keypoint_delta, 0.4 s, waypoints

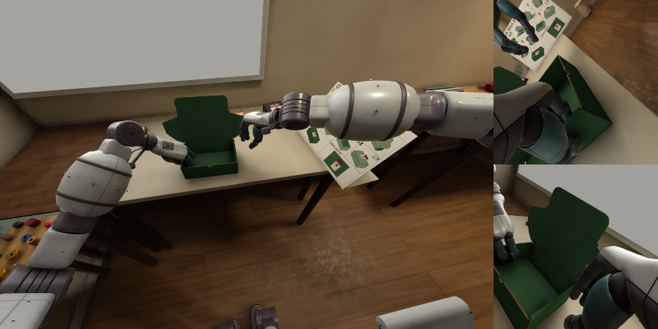R 7 453 504, -22 97 6, -57 -18 80, 25, tips 21 35 153, 30 81 154, 6 81 155. L -290 564 481, -8 95 30, -99 -4 -16, 4, tips 21 -56 151, 29 -80 153, 6 -81 154. Base. Head -10 50. Camera 618, 0 77 64, 100 0 0

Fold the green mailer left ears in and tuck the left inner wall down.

R500501500497498504502500497t500501500i500499501m500500500 L500501500504499501495499500t502486495i501511497m500507497 B574558499
